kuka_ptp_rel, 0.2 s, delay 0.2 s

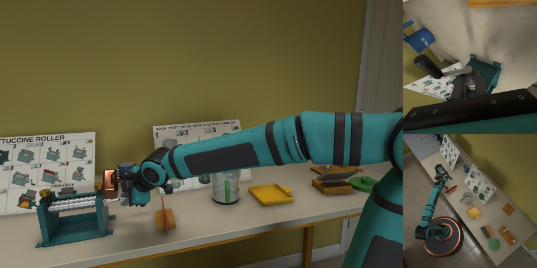R joints -31 -16 123 -13 23 -44, 577 284 100, 70 31 -64, -71 22 -67, 19. Base. Camera -170 430 472, 84 -49 -23, -51 -86 -3

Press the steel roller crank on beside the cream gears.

PTP_REL {A1 0.08, A2 0.00, A3 0.06, A4 0.13, A5 -0.06, A6 -0.17}
GRIP(0.0)
